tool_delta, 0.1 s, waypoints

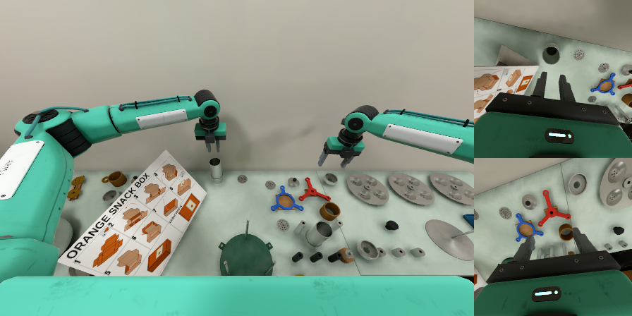R 387 488 421, 0 100 -1, 99 0 -10, 80. L -98 460 479, -1 100 7, 100 0 1, 26. Base. Head 0 47. Camera 720, 0 73 68, 100 0 0

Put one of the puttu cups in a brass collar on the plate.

R533543546500501500499 L508558552499502500500 B500500500 E498501
